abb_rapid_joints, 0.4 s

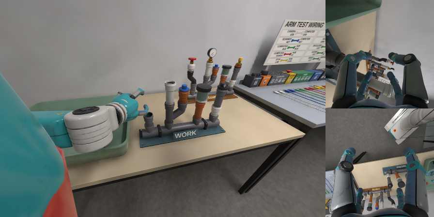R joints 107 40 -79 79 -69 95 152, 486 -99 462, 0 0 -100, 0 100 0, 126, tips 0 -73 123, 72 0 123, 0 72 123, -72 0 123. L joints -14 43 -39 134 -53 -83 -36, 336 373 198, 82 51 -26, -34 81 48, 56, tips 0 34 123, 35 0 123, 0 -34 123, -34 0 123. Torso joints 524. Base. Head 43 33. Camera 141 61 398, 61 57 -55, 68 -73 0
T_ROB_R: MoveAbsJ [106.9,40.0,-78.6,78.6,-69.1,95.1,151.5], vmax, fine, tool0;
T_ROB_R: g_MoveTo 126.1;
T_ROB_R: Set_thumb [0.0,-72.6,123.2];
T_ROB_R: Set_index [72.4,0.0,123.3];
T_ROB_R: Set_middle [0.0,72.4,123.3];
T_ROB_R: Set_ring [-72.4,0.0,123.3];
T_ROB_L: MoveAbsJ [-14.3,42.5,-39.3,134.4,-53.2,-82.6,-35.7], vmax, fine, tool0;
T_ROB_L: g_MoveTo 55.6;
T_ROB_L: Set_thumb [0.0,34.5,123.3];
T_ROB_L: Set_index [34.6,0.0,123.0];
T_ROB_L: Set_middle [0.0,-34.5,122.9];
T_ROB_L: Set_ring [-34.4,0.0,123.0];
Set_torso [523.8];
Set_base [0.0,0.0,0.0];
Set_head [42.9,33.2];

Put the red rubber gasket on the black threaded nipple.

T_ROB_R: MoveAbsJ [107.1,40.0,-78.5,78.5,-69.0,95.3,151.5], vmax, fine, tool0;
T_ROB_R: Set_thumb [0.0,-72.5,123.2];
T_ROB_R: Set_index [72.3,0.0,123.3];
T_ROB_R: Set_middle [0.0,72.3,123.3];
T_ROB_R: Set_ring [-72.3,0.0,123.3];
T_ROB_L: MoveAbsJ [-23.2,48.5,-24.6,138.2,-35.7,-83.0,-26.4], vmax, fine, tool0;
T_ROB_L: g_MoveTo 56.0;
T_ROB_L: Set_thumb [0.0,34.2,123.3];
T_ROB_L: Set_index [34.9,0.0,123.2];
T_ROB_L: Set_middle [0.0,-34.8,122.8];
T_ROB_L: Set_ring [-34.3,0.0,123.1];
Set_torso [522.0];
